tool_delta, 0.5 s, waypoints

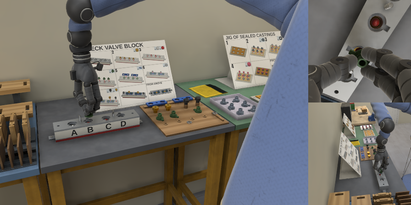R -244 422 930, 1 100 0, 74 -1 -67, 4, tips 0 -14 176, 15 12 178, -15 13 178. Camera 520, 0 39 92, 100 0 0

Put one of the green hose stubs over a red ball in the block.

R495498513501499498496t500503498i500497498m500497499
